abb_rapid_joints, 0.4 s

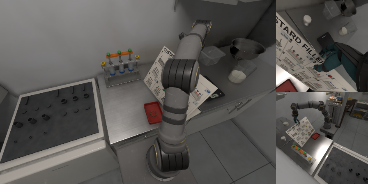R joints 14 28 -38 72 10 74 33, 424 -302 253, -7 40 -91, 14 -90 -41, 36, tips 13 15 105, 20 63 105, 6 64 105. Torso joints 594. Base. Head -19 52. Camera 11 133 690, 59 -21 -78, -33 -94 0
MoveAbsJ [13.6,28.1,-37.5,72.4,9.8,74.1,32.9], vmax, fine, tool0;
g_MoveTo 35.7;
Set_thumb [12.6,15.2,104.6];
Set_index [20.0,63.4,105.3];
Set_middle [5.6,63.6,104.9];
Set_torso [593.9];
Set_base [0.0,0.0,0.0];
Set_head [-19.4,51.5];

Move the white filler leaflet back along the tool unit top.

MoveAbsJ [13.7,28.2,-37.5,72.3,9.8,74.1,32.9], vmax, fine, tool0;
g_MoveTo 24.8;
Set_thumb [12.6,21.4,104.6];
Set_index [20.0,57.2,105.3];
Set_middle [5.6,58.9,104.9];
Set_base [0.0,-0.1,0.0];
